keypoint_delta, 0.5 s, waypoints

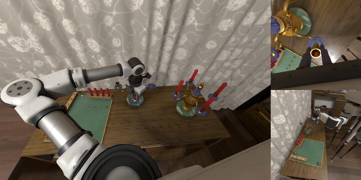R -1 470 383, -1 100 5, 71 4 -70, 26. Base. Camera 1444, 0 73 69, 100 0 0

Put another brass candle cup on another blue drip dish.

R500507500518501483482499518
